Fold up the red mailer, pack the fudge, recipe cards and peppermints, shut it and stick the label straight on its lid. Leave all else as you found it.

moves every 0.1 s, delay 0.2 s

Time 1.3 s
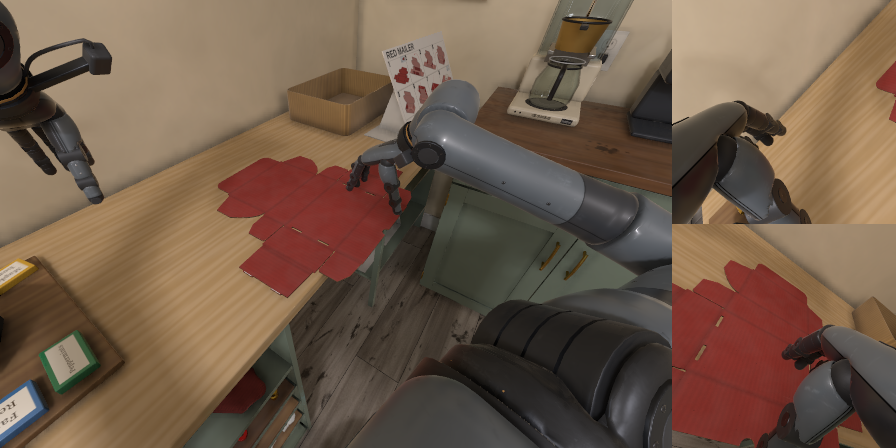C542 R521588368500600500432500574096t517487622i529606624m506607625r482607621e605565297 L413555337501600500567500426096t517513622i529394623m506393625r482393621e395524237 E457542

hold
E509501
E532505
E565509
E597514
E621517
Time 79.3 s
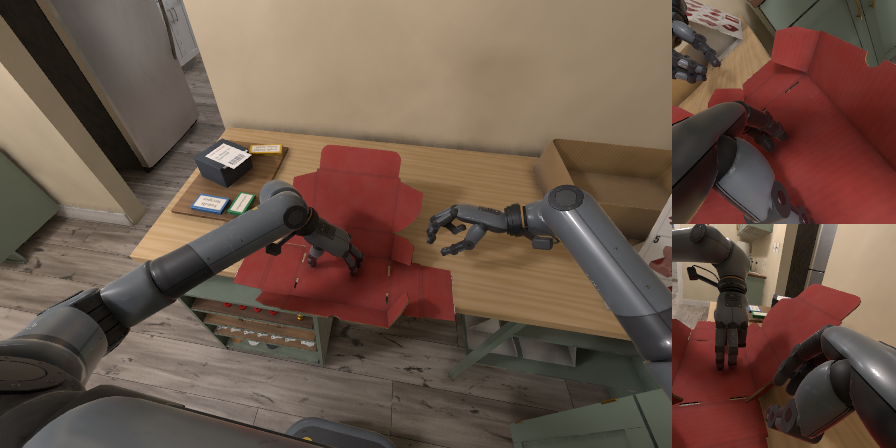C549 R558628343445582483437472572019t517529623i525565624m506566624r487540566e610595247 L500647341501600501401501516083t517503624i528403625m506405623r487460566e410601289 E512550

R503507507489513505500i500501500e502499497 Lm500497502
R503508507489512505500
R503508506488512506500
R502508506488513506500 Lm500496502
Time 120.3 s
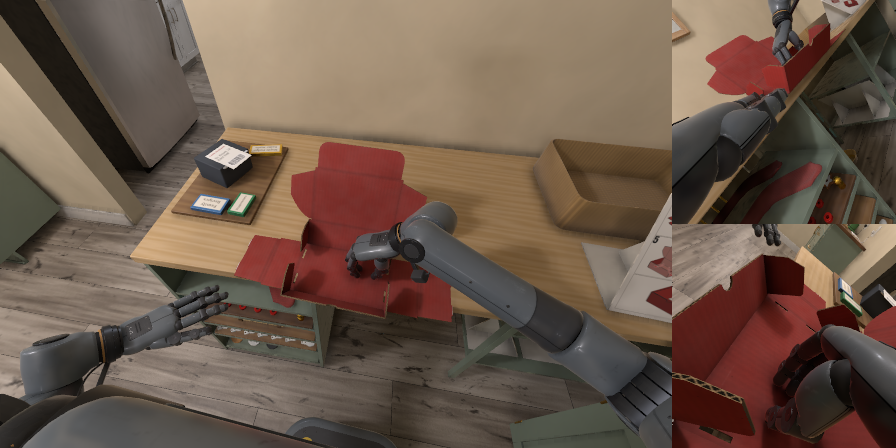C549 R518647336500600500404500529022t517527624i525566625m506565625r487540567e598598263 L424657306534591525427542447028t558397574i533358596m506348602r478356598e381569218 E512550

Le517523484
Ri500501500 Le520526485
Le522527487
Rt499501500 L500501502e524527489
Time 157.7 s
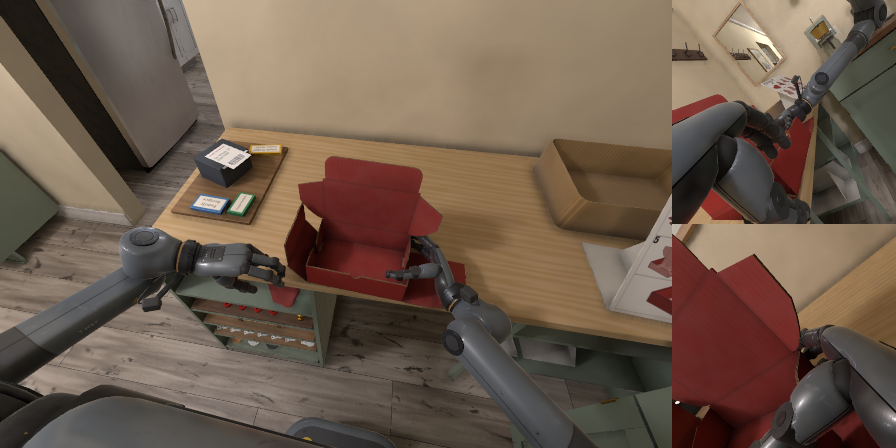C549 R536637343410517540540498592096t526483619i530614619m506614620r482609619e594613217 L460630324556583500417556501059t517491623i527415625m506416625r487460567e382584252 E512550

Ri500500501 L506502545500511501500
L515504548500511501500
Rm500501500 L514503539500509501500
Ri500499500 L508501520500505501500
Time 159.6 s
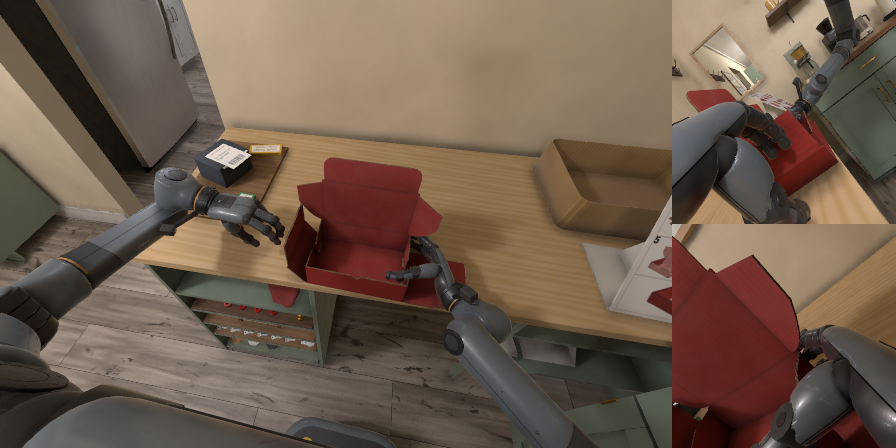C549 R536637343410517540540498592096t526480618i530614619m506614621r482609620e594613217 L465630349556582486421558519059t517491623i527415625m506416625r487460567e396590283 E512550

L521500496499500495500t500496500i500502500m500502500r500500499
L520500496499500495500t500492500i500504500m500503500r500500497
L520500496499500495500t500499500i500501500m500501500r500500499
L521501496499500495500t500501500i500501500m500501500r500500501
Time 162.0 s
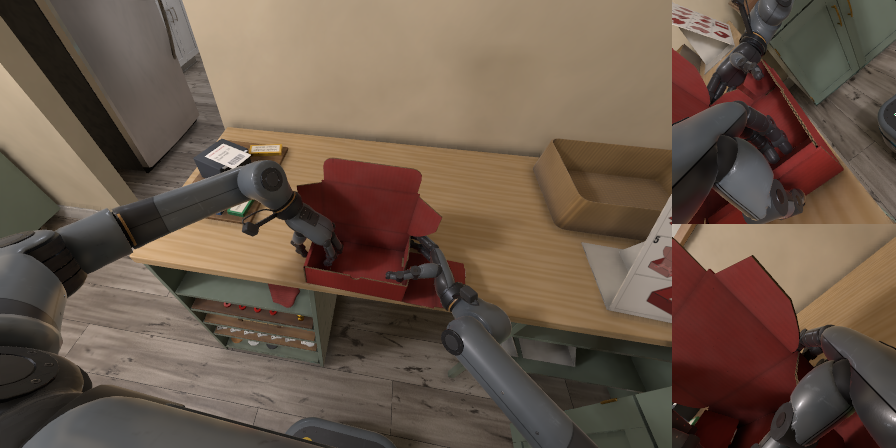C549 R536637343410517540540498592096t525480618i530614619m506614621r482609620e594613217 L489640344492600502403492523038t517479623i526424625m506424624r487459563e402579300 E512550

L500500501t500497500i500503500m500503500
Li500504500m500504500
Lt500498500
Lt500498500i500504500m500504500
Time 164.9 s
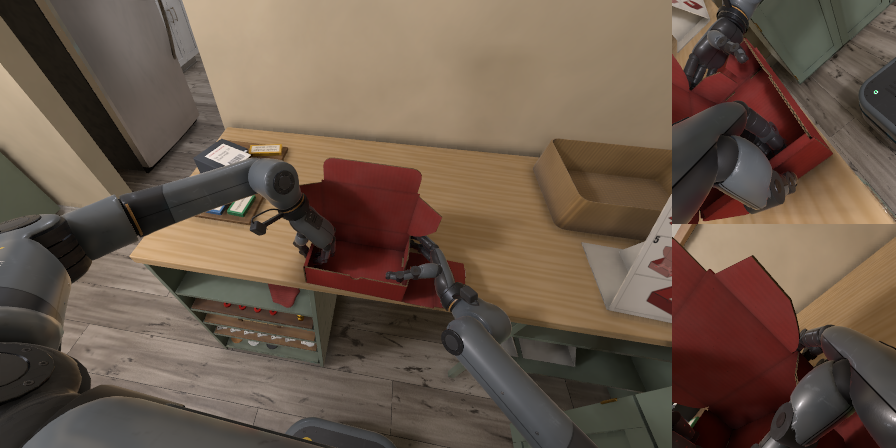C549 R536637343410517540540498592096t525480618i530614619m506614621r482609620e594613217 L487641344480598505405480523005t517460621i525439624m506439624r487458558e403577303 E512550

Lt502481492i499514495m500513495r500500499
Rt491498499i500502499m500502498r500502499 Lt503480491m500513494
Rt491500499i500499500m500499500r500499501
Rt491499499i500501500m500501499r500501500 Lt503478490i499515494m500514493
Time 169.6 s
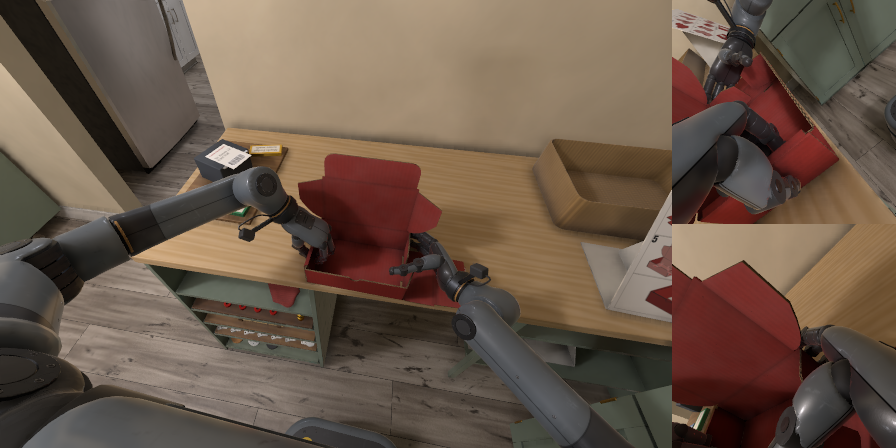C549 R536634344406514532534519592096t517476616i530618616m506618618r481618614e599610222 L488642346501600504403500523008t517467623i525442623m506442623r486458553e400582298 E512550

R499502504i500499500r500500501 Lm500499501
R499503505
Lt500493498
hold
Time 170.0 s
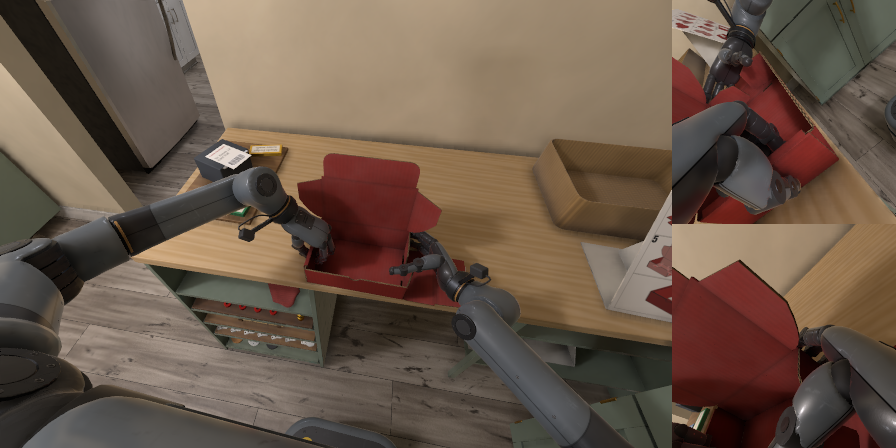C549 R536634345406514532534519592096t517476616i530618616m506618618r481618614e598610223 L488642346501600504403500523008t517467623i525442623m506441623r486458553e400582298 E512550

L496518499
hold
L496517499t501490497i500501500m500502499r500500505
L496511499t502480493i500506498m500506497r500500506
L496506499t502477491i499508497m500508496r500499505
L497501499t502486495i500503499m500502499r500501505
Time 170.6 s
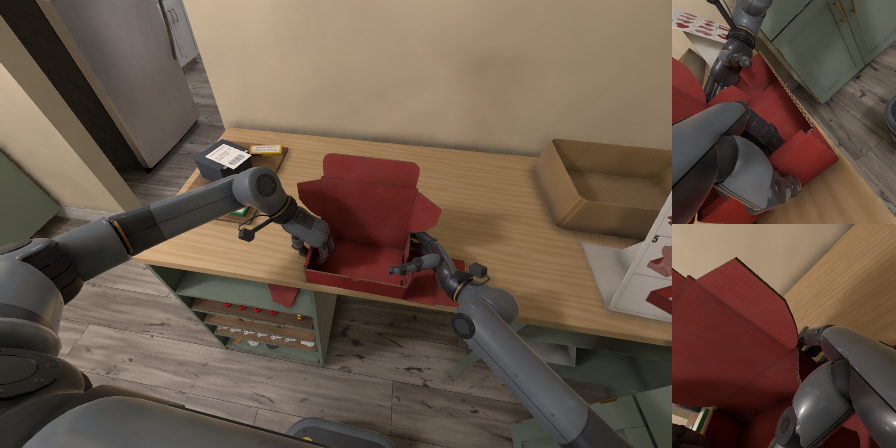C549 R536634345406514532534520592096t517476616i530617616m506618618r481618615e598610222 L488642346501600504403500523007t517466623i524442623m506442623r486458554e400582298 E512550

L498498499t501501500i500495501m500495501r500502508
L499497499t500510501i501491501m500491501r500503509
L500498499t500512501i501491501m500491501r500501509
L500499500r500500507
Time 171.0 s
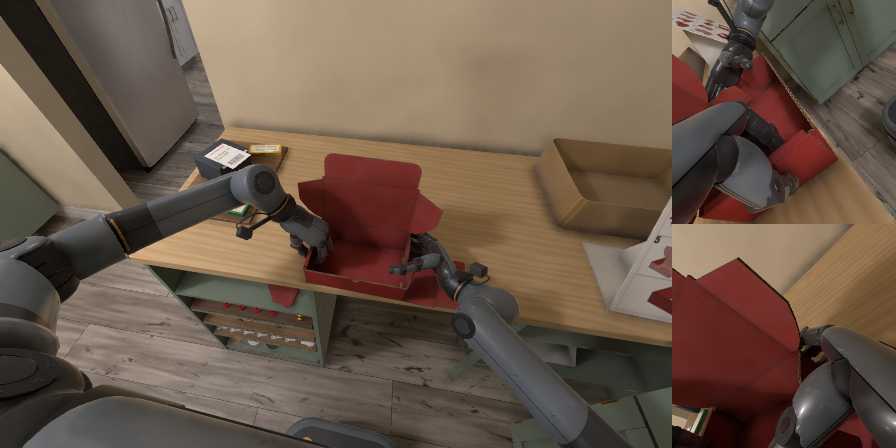C549 R536634344406514532534520592096t517476616i530617616m506618618r481618615e598610221 L487640344500600501403500523010t517465623i525438624m506438624r487460561e400581297 E512550

L501499500t500504500r500499505
Lr500500504
Lr500500503
hold
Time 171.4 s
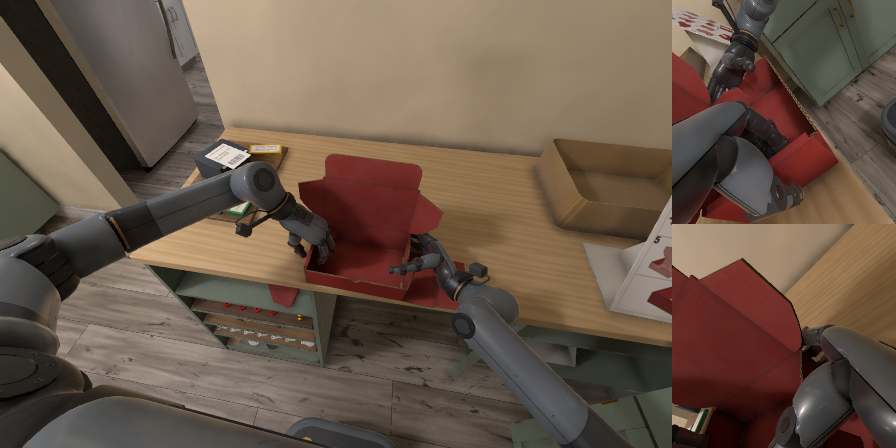C549 R536634344406514532534520592096t517476616i530617616m506618618r481618615e598610221 L488640344500600500403500523026t517474623i525432625m506432624r487460567e400580297 E512550

hold
L500502500500500502500t500497500i500504500m500503500r500499500
L500502500500500504500t500496500i500505500m500505500r500500499
L500503500501500504500i499506500r500500499
L501503500501500504500t500497500i499506500m500505500
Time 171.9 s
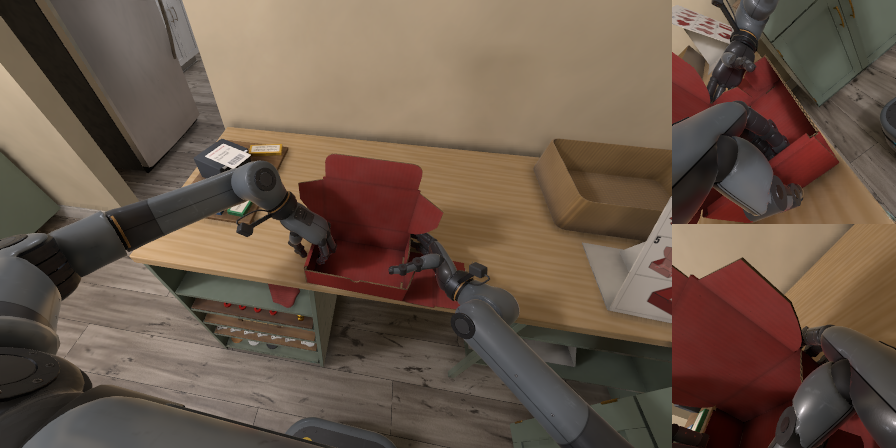C549 R536634344406514532534520592096t517476616i530617616m506618618r481618615e599610222 L488640344497600501403497522019t517472623i525436625m506435624r487460567e400580298 E512550

L500502500500500504500t500497500i499506500m500505500
L500503501500500504500t500497500i499506500m500505500
L500503501501500504500t500497500i500502499m500505500
L500503501501500504500t500497500i500501499m500502500
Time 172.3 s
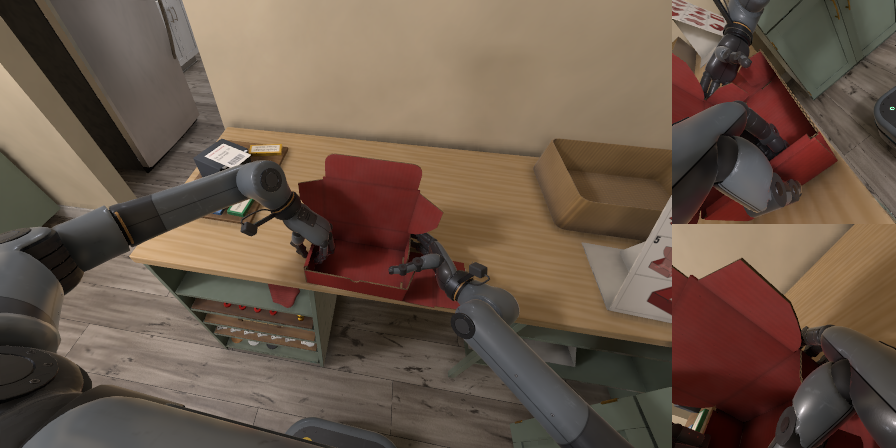C549 R536634344406514532534520592096t517476616i530617616m506618618r481618615e598610222 L488640344492600502403491522011t517468623i525441625m506441625r487460566e401579300 E512550

L500503501500500503500t500497500m500499500
Lt500496500
Lt500496499i500502500m500504499
Lt502485494i499508497m500510496r500499499
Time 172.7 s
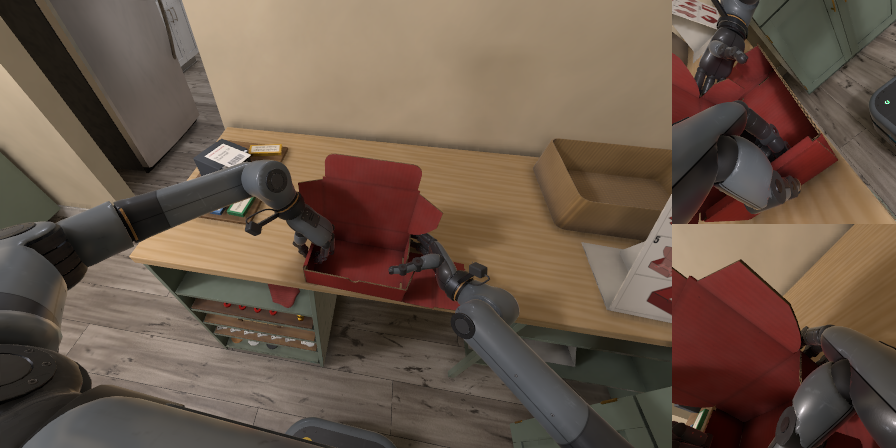C549 R536634344406514532534520592096t517476616i530617616m506618618r481618615e599610222 L488640345489599503403488522009t517466624i525441624m506440625r487460565e402578301 E512550

L499503500t503474489i499514495m500514494r500500497
L499507500t502480492i499510496m500510495r500500497
L499510500t502484495i499507498m500507497r500500497
L499514500t502487496i500505498m500505498r500500497
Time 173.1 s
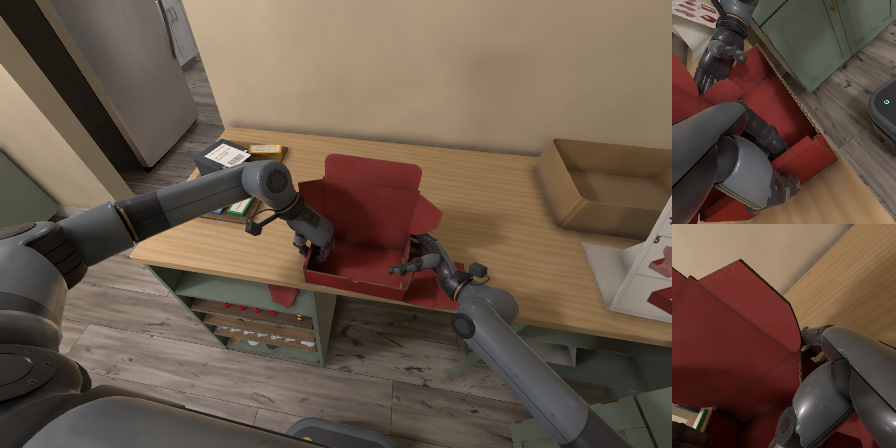C549 R536634344406514532534520592096t517476616i530617616m506618618r481618615e598610222 L488641344489599503403488522004t517465623i524444624m506444624r487460563e402578301 E512550

L499518500t501489497i500503499m500504499
L498520500t501490497r500499498
L497521500t501490497i500501500m500502499r500499499
L497519500t501490497r500499501
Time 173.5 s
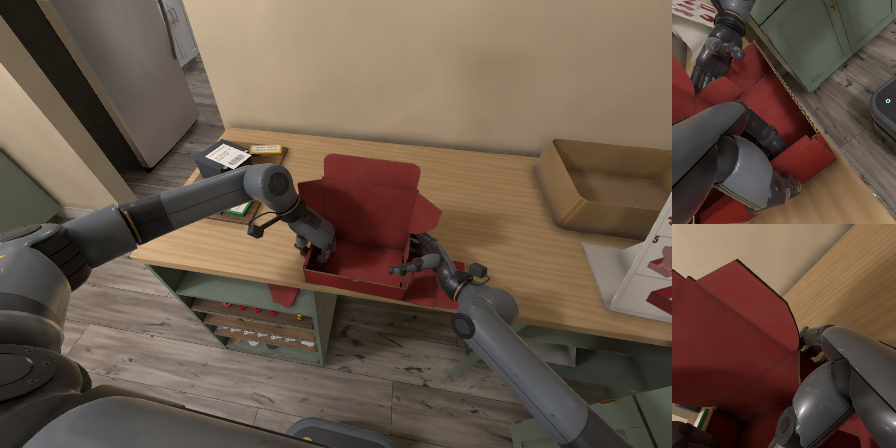C549 R536634345406514532534520592096t517476616i530617616m506618618r481618615e598610222 L489643345489599504403488522005t516468624i524446623m506446623r487458555e403580301 E512550

Lt501490498i500500501m500501500
Lt501490497i500499500
Lt501490498m500500501
hold
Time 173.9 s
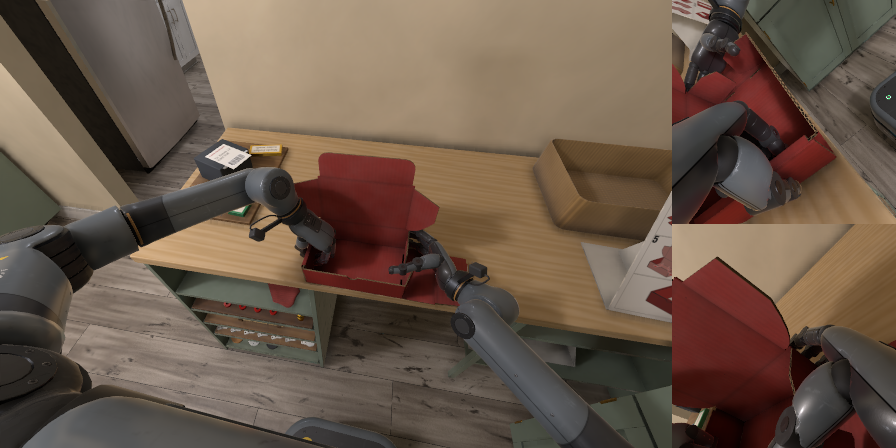C549 R536634345406514532534520592096t517476616i530617616m506618618r481618615e598610222 L489644345488599505403487523007t516469624i524445624m506447623r486458552e403580301 E512550

Rt499500500 Lt501491498
Rt499496498i500503498m500503498r500503497 L496513500t501488497i500501500m500501499r500500505
R498502503501500500500t499495498i500504497m500504497 L497507500496499499500t503478493i500506498m500506497r500500506
R497503503502500499500t499495498r500503497 L497501500496498498500t504468487i499511496m500511494
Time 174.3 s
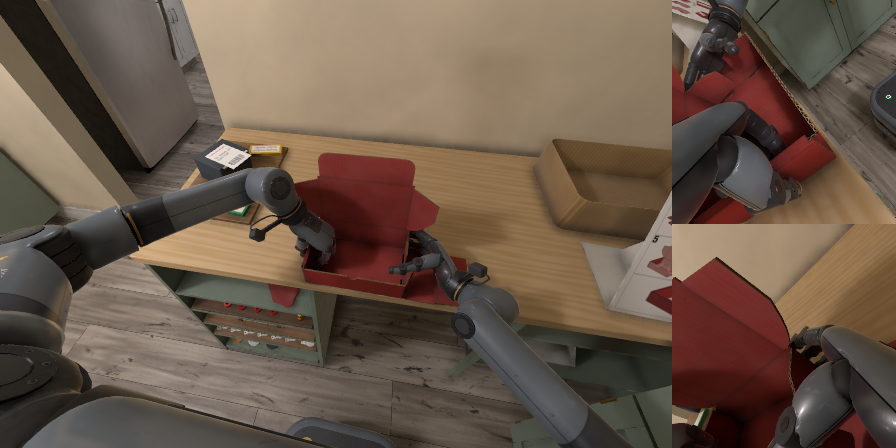C549 R536634345406514532534520592096t517475616i530618616m506620617r481619613e598610222 L489644345488599505403487523007t516469624i524445623m506446623r486458553e403580301 E512550

R496502503502500498500t499495497 L498496499497497497500t505467485i499511495r500500504
R496502502502500498500 L498491499497497497500t503475490i499508496m500508495r500500502
R496502501503500498500 L499491500497498495500t501491498i500502499m500502499r500500501
R497502501504500498500 L500493501498499493500t499501500i500498500m500499500r500500499
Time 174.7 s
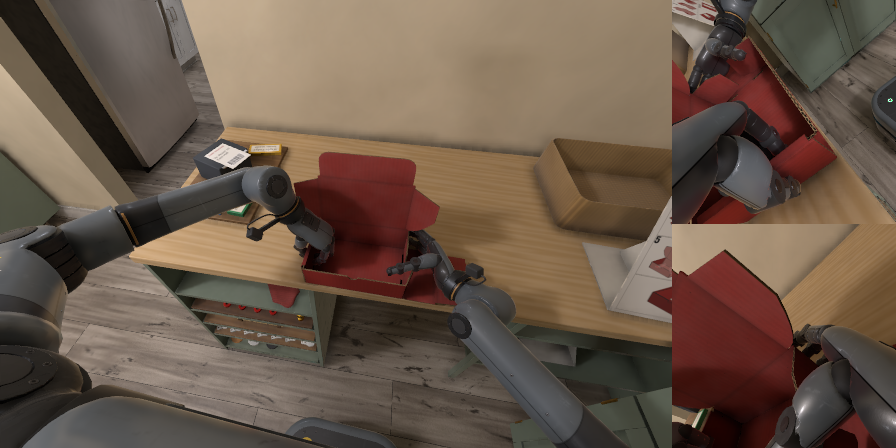C549 R534635345407516532535517592096t517470614i531621614m506622615r480621611e597611222 L488642344490599503403490521004t517468624i524448623m506448623r486457555e402579299 E512550

R498504500505500498500 L499495501498499493500t499501500i500497501m500497501r500501499
R499506499507500498500t499500500 L498496501498499494500i500496501m500496501
R499506499507500498500t499501500 Lt500501499i500497500m500497500
R500505499507500498500t500504502i500498501m500497502r500498502 Lt500502499i500497500m500497500
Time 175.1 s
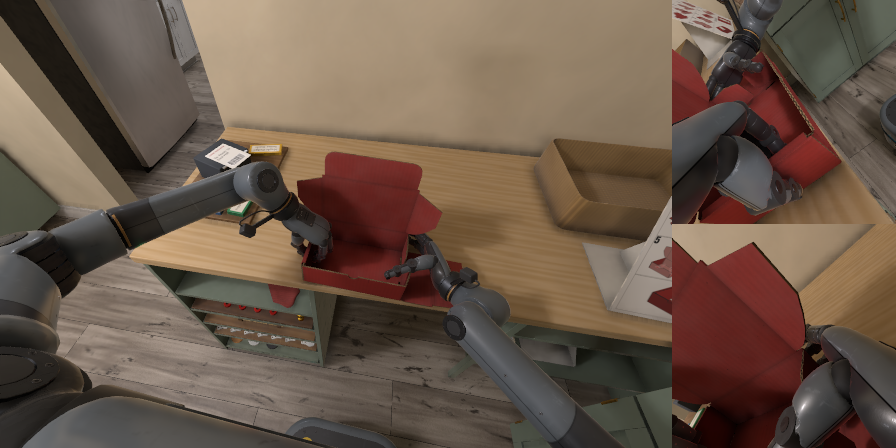C549 R533637345407516533535508593096t516469613i531621614m506622615r480622611e598611223 L488640344499600500402499520009t516471624i524445623m506445623r486458554e400580297 E512550

R502505498t500507503i500496503m500495503r500496503
R503504498m500495504r500496503 Lt500501500m500499500
R503503499501500500500i500497503m500496503r500496503 Lt500498500i500497501m500496500r500501505
Rt498501501i500497503 Lt500497500i500497501m500496501r500503506
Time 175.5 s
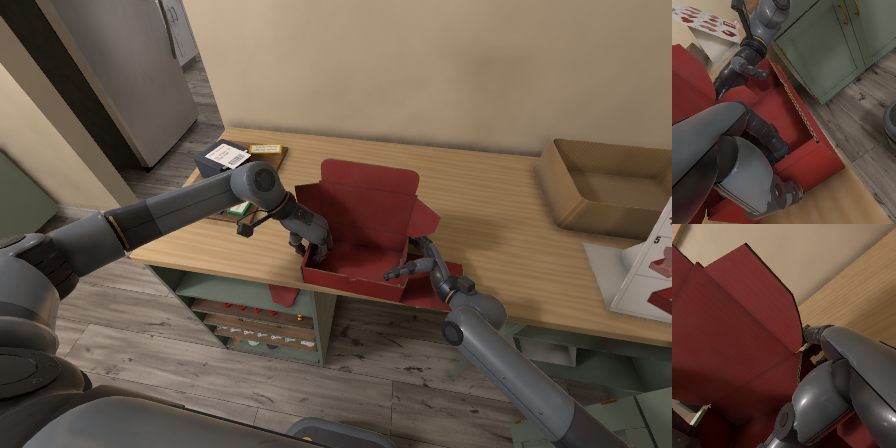C549 R534638345407516534535502594096t519475616i530618616m506618618r481618614e599610224 L488640344500600500402500520014t516473624i524442623m506442623r486458554e400580297 E512550

R502502499 Li500496501r500502509
Rt498500499i500498501 Lt500497500
Rt498502501i500497501m500499501
Rt498506503i500495502m500497501 Lt501498500
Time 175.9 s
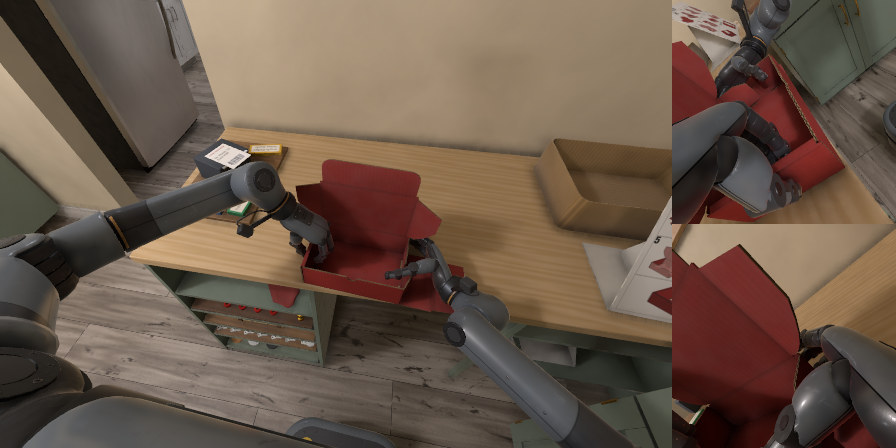C549 R535638345407516534534501594096t519477617i530615619m506616619r481616616e601609225 L488640344500600500402500520015t516471624i525439624m506439624r487460563e400580297 E512550

Rt498501500i500501500m500500499
Ri500502499m500501499 L500500500
Rt497498497 L500500499
Rm500501500
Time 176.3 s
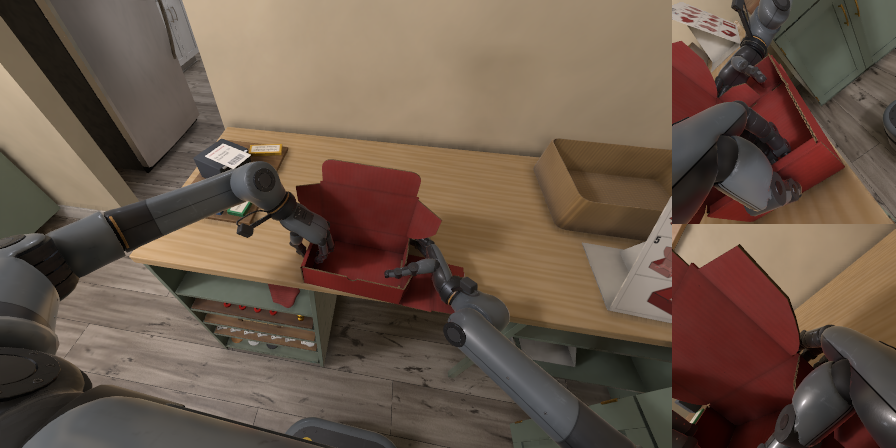C549 R535638345407516534534501594096t519480618i530614619m506615619r481616616e601609225 L488640344500600500402500520015t517470624i525438624m506439624r487460564e400580297 E512550

Rt497498498 L500500499t500498499
Rt497498498
hold
Rt497497498
Rt497496498 L500501500t500499500i500504500m500505500r500500503
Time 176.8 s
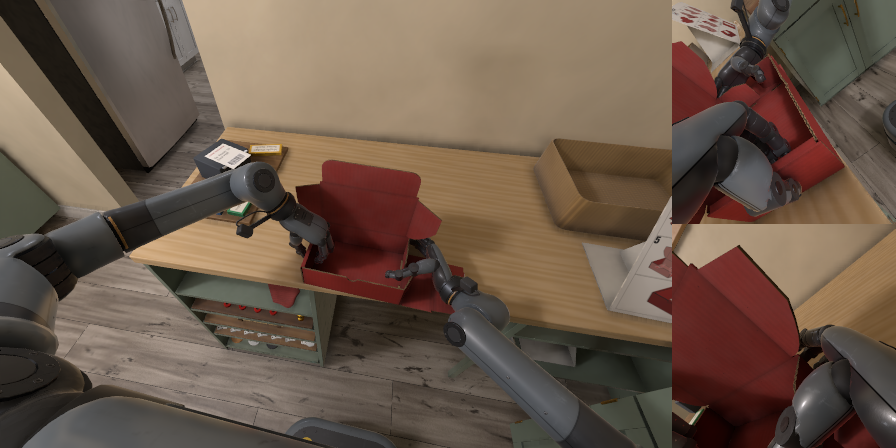C549 R535638345407516534534501594096t518481617i530615618m506616619r481616616e601608225 L488640344500600500402500520014t517469623i525438624m506439624r487460564e400580297 E512550

Rt496495498 L500502500500501500500t501500500
Rt496494498 L499504499500502500500t500501500m500505500
L499504500500503500500i500504500m500505500
L499505500499503500500i500504500m500505500
L498507500499503500500i500504500m500501500
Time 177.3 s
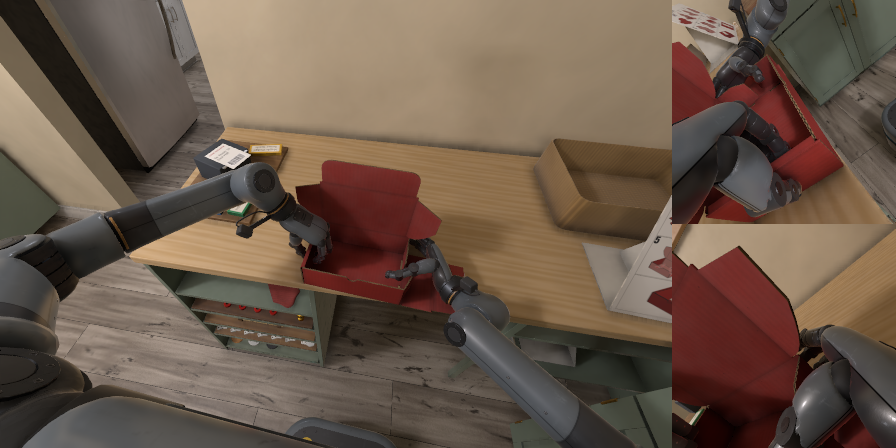C549 R535638345407516534534501594096t517478617i530615618m506616619r481616616e601608225 L487640344500600500402500522011t517470623i525442624m506443624r487460566e400580297 E512550

Li500504500
Lt500498500i500500499m500502499
Rt498498498 Lt501494499i500501499m500504499r500499501
Rt498498499 Lt501490498i500503499m500506498r500499498
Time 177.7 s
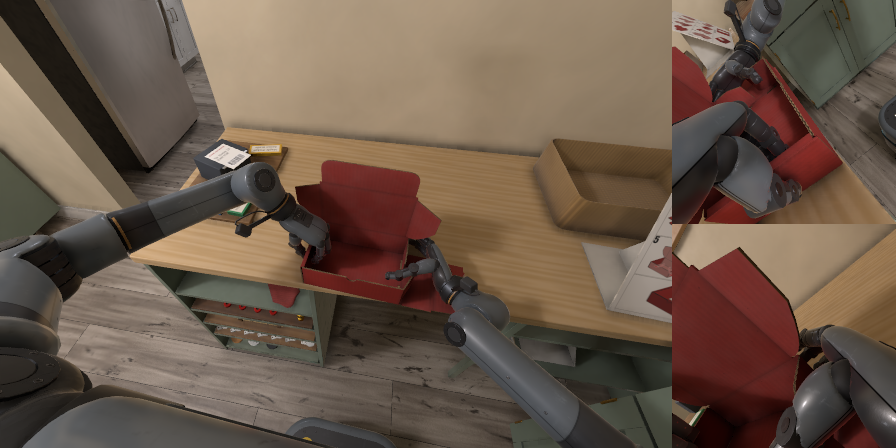C549 R535638345407516534534501594096t516477617i530615618m506616619r481616616e601608225 L487641344501600501403501525009t517470623i524445625m506445625r487460564e400581297 E512550

L498506500t501490497i500504498m500506497r500500497
Lt501490497i500505498m500506497r500500497
Rt499498499 L497508500t501491498i500504499m500505498r500500497
L497511500t501492498i500503499
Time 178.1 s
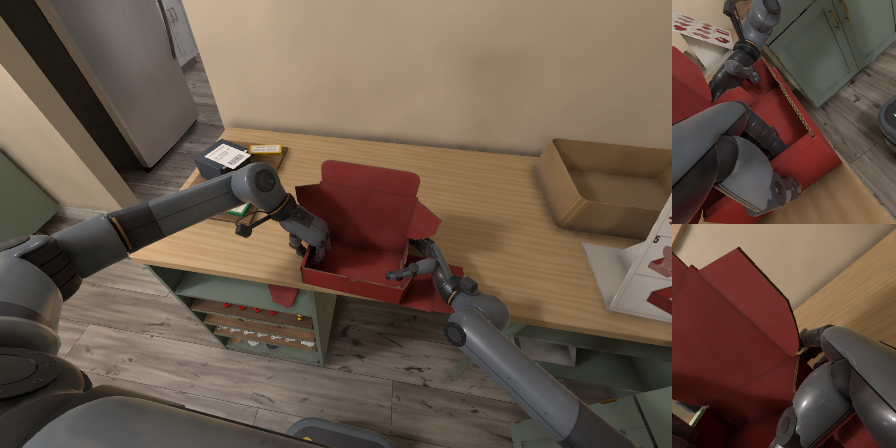C549 R535638345407516534534501594096t516477616i530615618m506616619r481616616e601609225 L487641344500600500403500526005t517468623i524446623m506447624r487459561e400581297 E512550

Rt499499499 L496515500t501493499i500503500r500499497
L496518500i500502500m500504499r500499498
Rt499499499 L495521500r500500499
Rt499499499 L493524500t501491498
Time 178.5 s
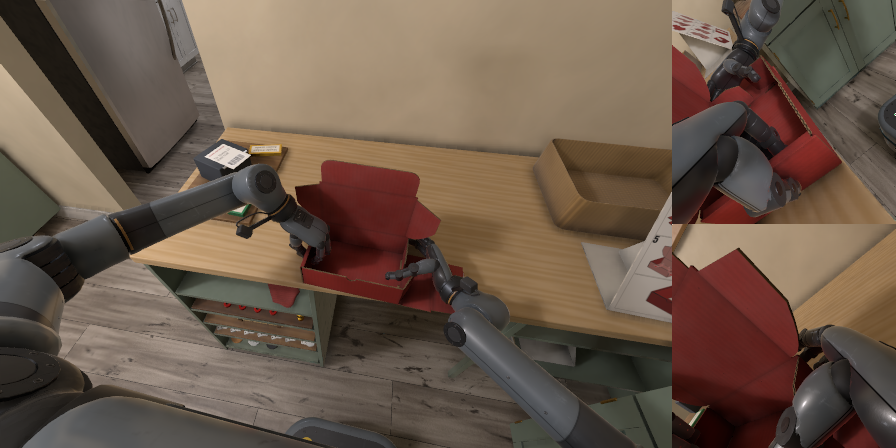C549 R535638345407516534534501594096t517478617i530615618m506616619r481616616e601608226 L488643345501600501403500526006t517470624i524448624m506449624r486457556e401582298 E512550

L492525500
hold
Lr500500503
R497503503
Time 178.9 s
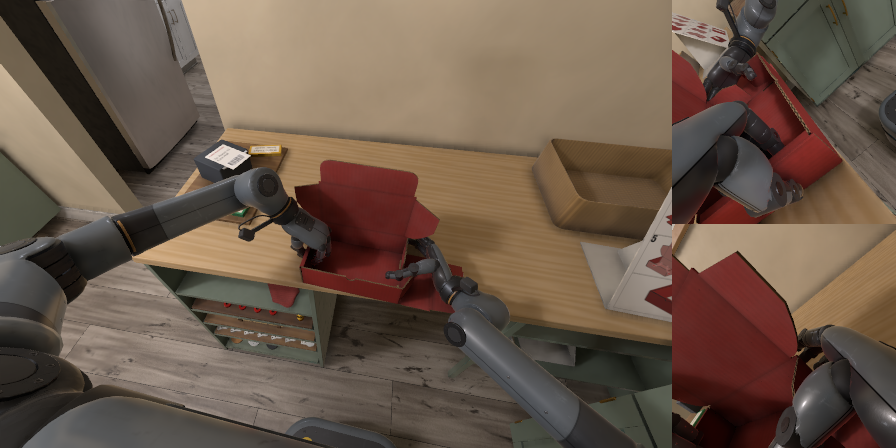C549 R535638346407516534534501594096t517479617i530615618m506616619r481616616e600608227 L488644346500600504404499527006t517472624i524449624m506450623r486457554e401582299 E512550

Lr500500504
Rt498497499
Rt498496499 Lt500490498
R498502503498501501500t498494498i500502499m500502499r500502499 L491518500t501482495i500503498m500504498r500501505
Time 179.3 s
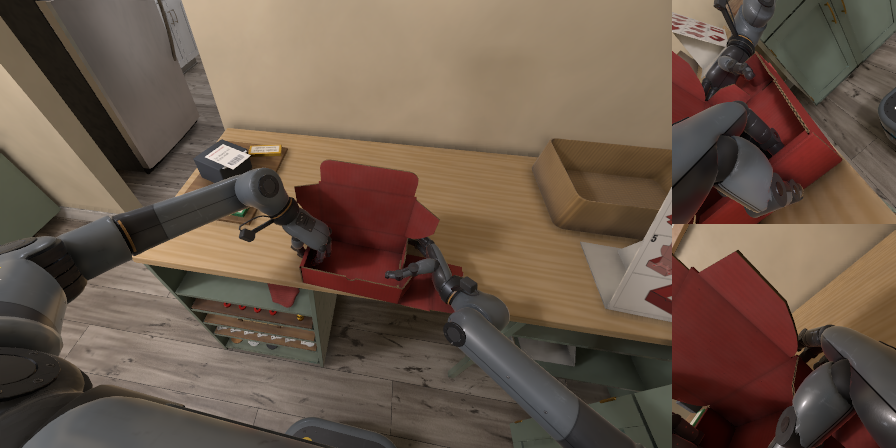C549 R535638346407516534534501594096t517479617i530615618m506616619r481616616e600608226 L488644346500600504404499527006t517472624i524449624m506450624r486457554e401582299 E512550

R497500504496501502500t499495498 L492510500t503472490i499508496m500509495
R498498504495501503500t499496498 L493503500t504465485i499512494m500512492r500500504
R499496504494501503500t499498499i500501499 L495496499r500500503
R499494503494502503500 L498492499t502483495i500506498m500506497r500500501e499501498
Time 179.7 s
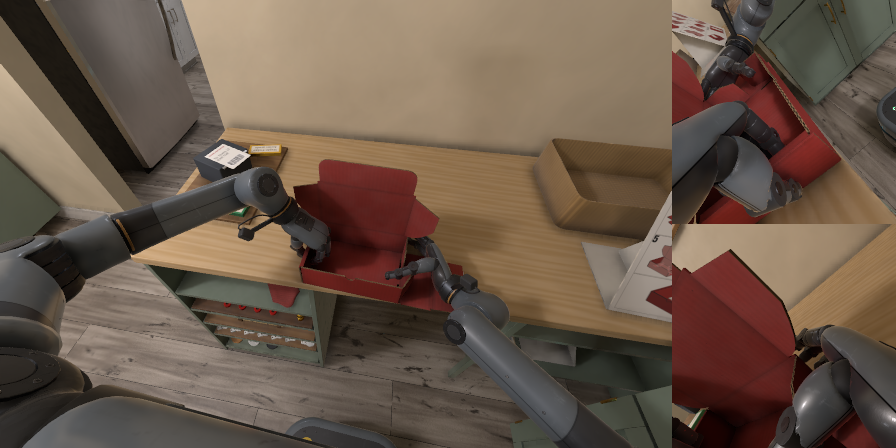C549 R534637345407516534535507593096t516474615i530617617m506618618r481618615e599610224 L487643344499600503404498527004t517470624i524449623m506450624r486458555e400581297 E512550

R500495501494502503500t500501500 L501493499t500501500i500501500m500501500
R502496501494502503500t501502501 L502495499t499502500i500499500m500499500
R501495502494501503500t501502501 L502496500t499503500i500499499m500498499r500500499
R500496502496501502500t501501500 L501497500t500502500i500498500m500497500
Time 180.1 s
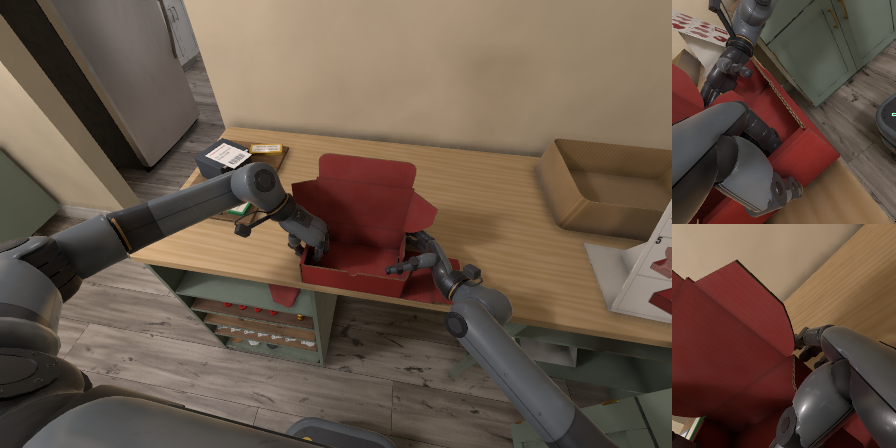C549 R535635346407515535537518591096t516475616i530617617m506618618r481618615e594613221 L487640344500600500403500525007t517472624i524448624m506449624r486457556e400581297 E512550

Lt500502500i500497500m500497500
R500500500 L500500500t500507500i501488501m500487501r500502504
R500501500500500500500 Lt500505500i501487501m500486501r500501505
Lt500502500r500503507
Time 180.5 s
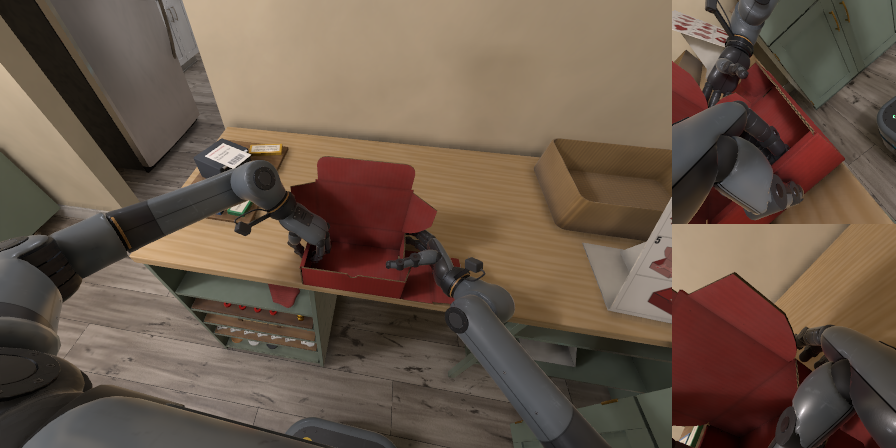C549 R535634347407514535537522590096t517477616i530617617m506618618r481618615e592614221 L487639344500600500403500525014t517475624i524444624m506444624r486458556e400581297 E512550

R499500501 L499500500t500498499r500502506
R501499501499499499500 L499498499500499500500t500497500i500497500m500497500r500500506
R512497501495496496500 L497486495500494500500t500503500i501493500m500494500r500500504
R524494502490493492500 L497474492501489500500t500500501i500497500m500497500r500499503
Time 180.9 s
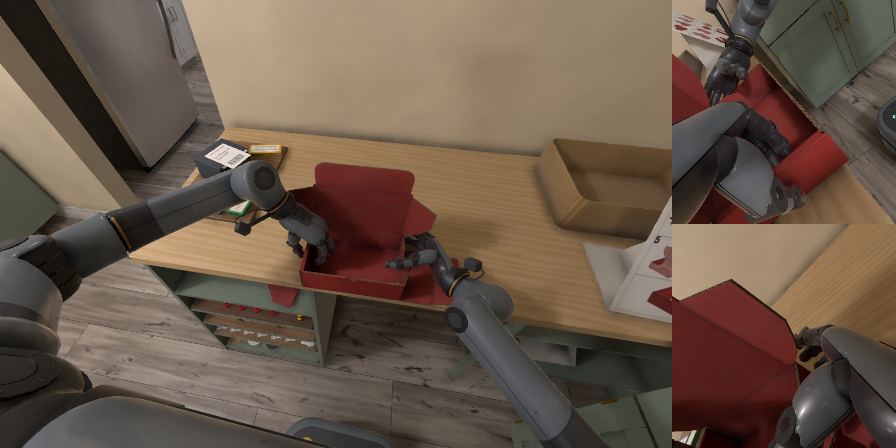C549 R535634347407515534537522590096t517477617i530617617m506618618r481618615e593614221 L487639344500600499403500525027t517476623i525433624m506433625r487460564e400581297 E512550

R530491501488494489500 L503468494501489500500t500506500i501493500m500493500
R531491498489496487500 L512471496500492500500t500510500i501490500m500490500r500500501
R529492496489496486500 L524482495499495500500t500515499i501485500m500485499
R528493496491496487500 L535495493t500517500i502483500m500482500
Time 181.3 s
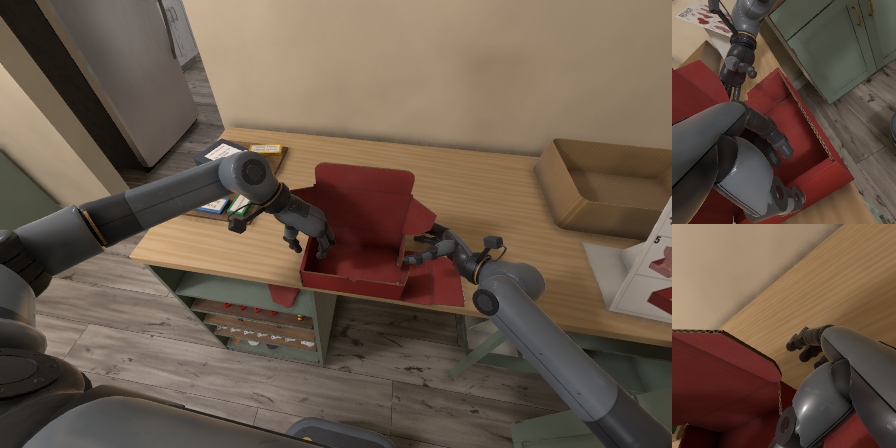C549 R549631346410537522534532588096t517477617i530617617m506618618r481618615e607603226 L490626341500600500400500509044t517484624i526423625m506423625r487460567e395574296 E512550

R524494495495494488500 L540501492t500517500i502484500m500483500
R519496493500492489500 L539504491i501489500
R514497491504489490500 L531512491
R510498490507487492500 L521520492501499499500
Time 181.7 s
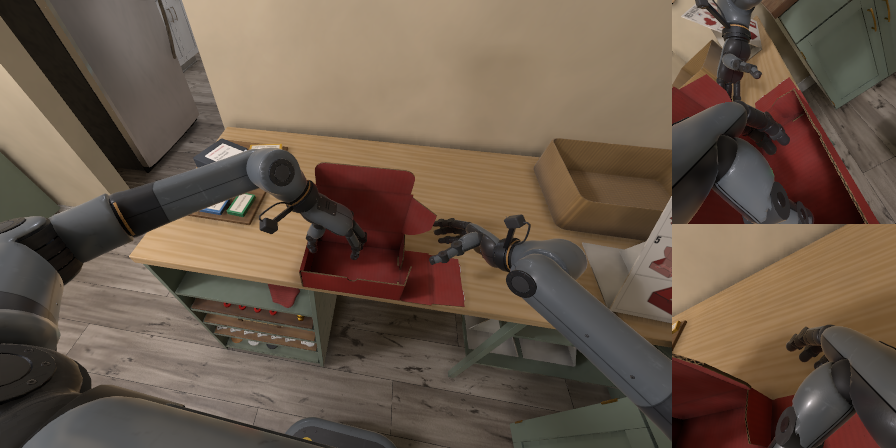C549 R558630343416553511531531590096t517477617i530617617m506618618r481618615e615592228 L507627337500600499400500509081t517502624i528405625m506404625r487460567e404577302 E512550

R508499491509486492500 L512528493499499500500
R508500491509486492500 L507532494497499500500
R508499490508486492500 L503530494493499501500
R508499490508486492500 L500525492489499502500
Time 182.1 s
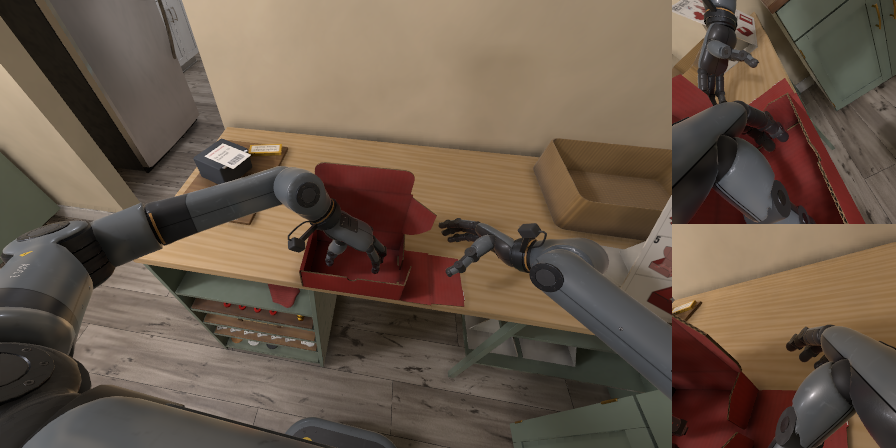C549 R563630338422563501514516598096t517477617i530617617m506618618r481618615e620585227 L512639334499600496400499507083t517503624i528404625m506403625r487460567e410583303 E512550

R509500490509486492500 L498517489492499501500
R509500490509486493500 L497511485
R508499489508486493500 L496505482
R508499489508486492500 L496502481
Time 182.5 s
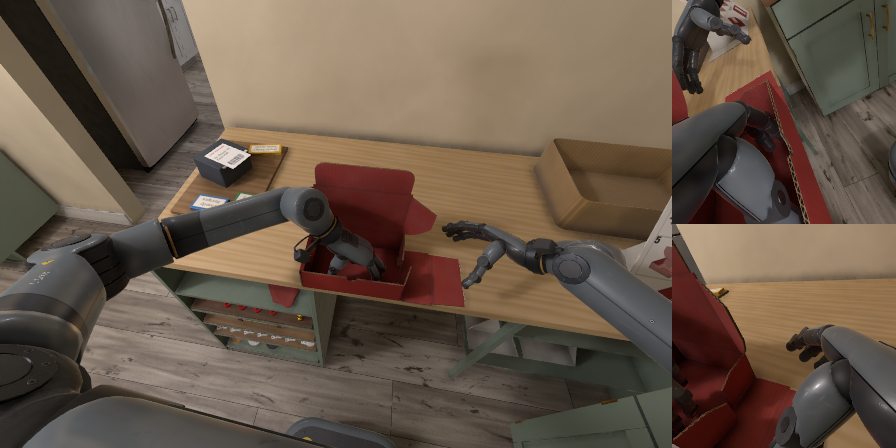C549 R566630334430571495496504600096t517477617i530617617m506618618r481618615e622582225 L511646329498599486400499506083t517503624i528404625m506403625r487460567e411587302 E512550

R508500489508486492500 L496501480499501500500
R508500489509487492500 L496500483t500498500i500503500m500503500
R508501488509487492500 L497494495500501501500t500493500i499508500m500509500
R507503484508487492500 L497488509502501500500t500496500i500501500m500501500
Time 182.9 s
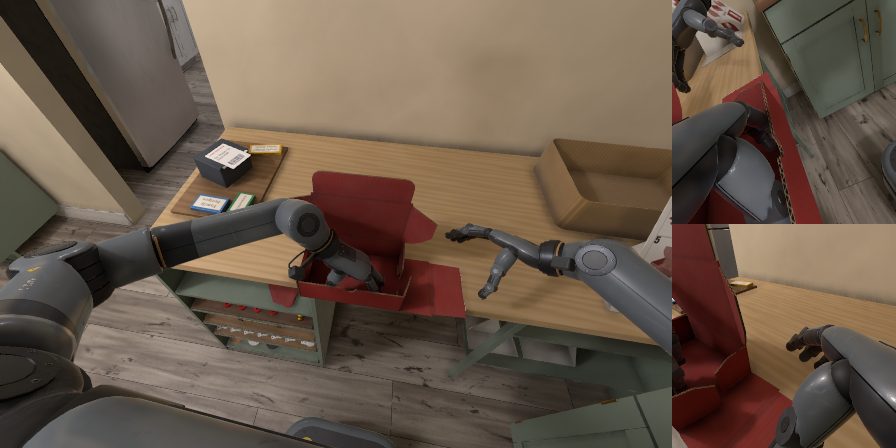C549 R570630329440580492476492597096t517477617i530617617m506618618r481618615e622580223 L509646321498599486400499506083t517503624i528404625m506403625r487460567e407587299 E512550

R506506479509490491500 L492491524506501499500t500487501i500506501m500506500r500500498
R505511472510492491500 L485499531509502499500t501475499i499513500m500512499r500500497
R504515464511494491500e501485466 L485505526508502499500t500498500i500504500m500505500r500500501
R503519459512497491500e498483460 L488510517506501499500t500503499i500501499m500502500r500500501
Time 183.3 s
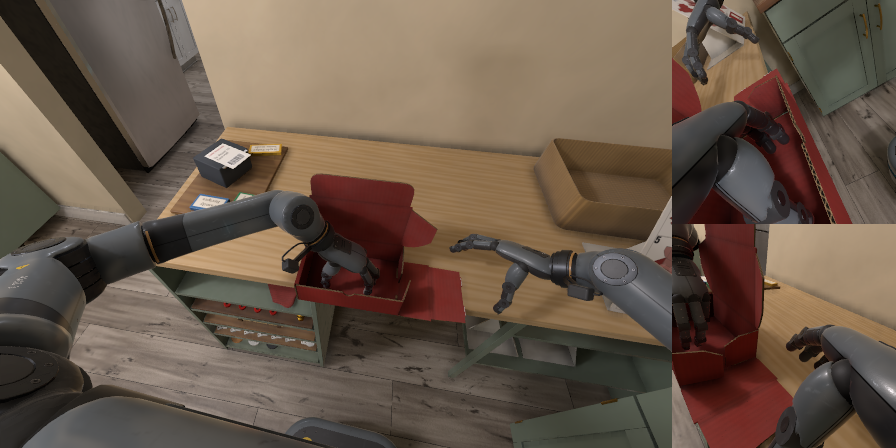C549 R574634318454589497458482589096t517477617i530617617m506618618r481618615e623578215 L505643331499600496400500509052t517484624i527416625m506415624r487460565e405584299 E512550

R503521456512498491500e495482457 L491514510t500509499i500498499m500498500r500500502
R502522455512497491500e491485458 L493515506t500504499i500499500m500499500
R502523454512497491500 L496510503
R502524455512498491500
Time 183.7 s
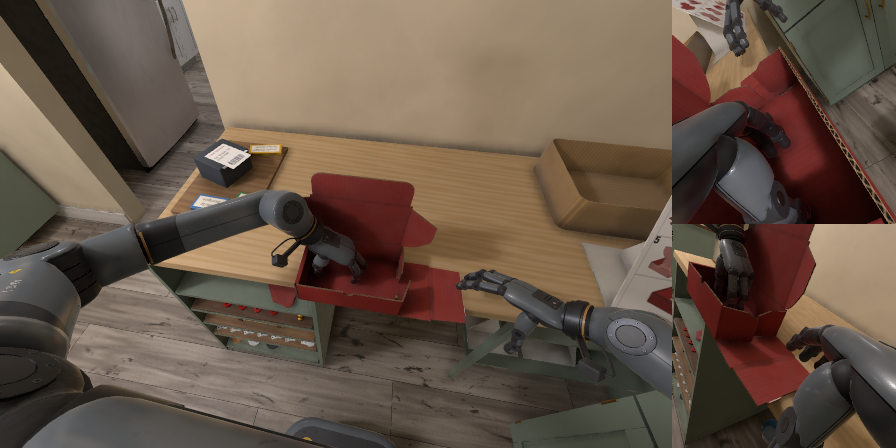C549 R575644299467594513451471582096t517477617i530617617m506618618r481618615e620570198 L502647336501600500400501510061t518491623i527414624m506414624r487460567e405586299 E512550

R503524456511498491500 L497510502
R503522459510498492500 Lt499503500m500500501
R502514475506498495500
R501505493502499498500
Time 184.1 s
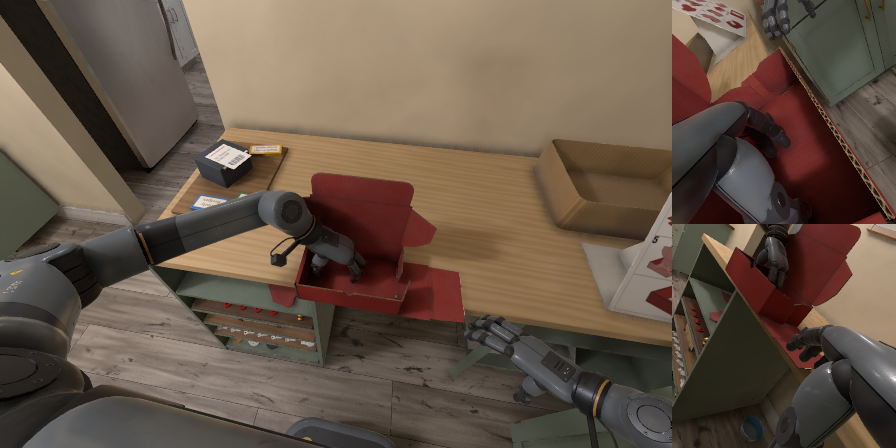C549 R577652283477593528446464576096t517477617i530617617m506618618r481618615e608571177 L502647336501600499400501510061t518491623i527414625m506413624r487460567e405586299 E512550

Lt498504500
hold
Lm500500501
Lt498504501
